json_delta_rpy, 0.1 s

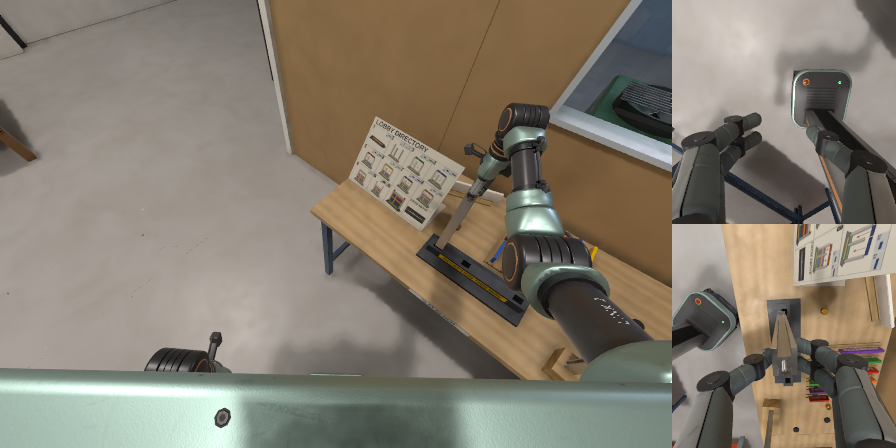R 621 -383 360, 0 0 -100, 74 -67 0, 18, tips 0 -18 144, 12 18 146, -12 17 146. L 153 252 241, 0 3 -100, -4 -100 -3, 49, tips 0 34 146, 12 -32 146, -12 -32 146. Base. Camera 124 0 942, 55 1 -83, 2 -100 0

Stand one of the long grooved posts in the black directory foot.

{"right": {"position": {"x": 1.7, "y": -1.5, "z": -2.2}, "rotation": {"roll": 0.0, "pitch": 0.1, "yaw": 0.5}, "grip": 0.03}}
